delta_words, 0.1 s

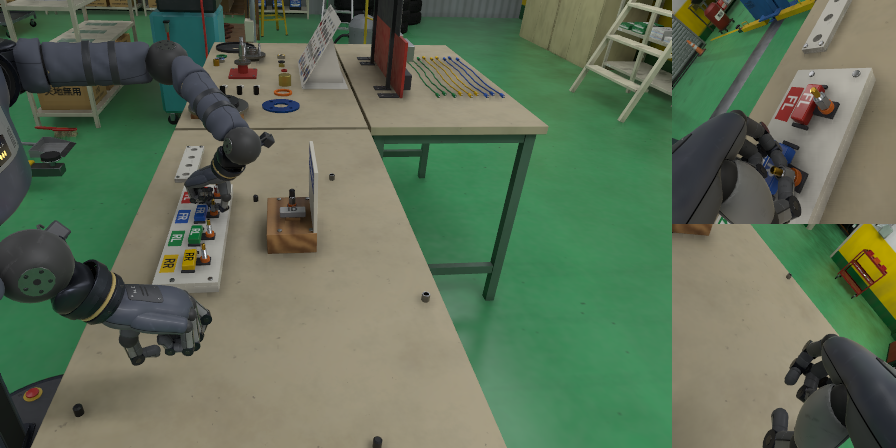R -196 497 473, 6 100 2, 87 -6 48, 15, tips 17 26 106, 17 68 108, 7 44 74, -10 40 66, -21 39 59. L -259 580 986, -5 100 3, 85 6 -52, 3, tips 18 -33 106, 19 -58 108, 7 -45 63, -10 -43 56, -22 -42 51. Base. Camera 621, 2 52 85, 100 -3 0

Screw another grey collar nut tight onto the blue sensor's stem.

R right 0 close 1t500499501i500500500m500500500r500500500l500500500 L right 1 tipaway 0 close 3t500492496i502510495m500500500r500501500l500500500 B500500500
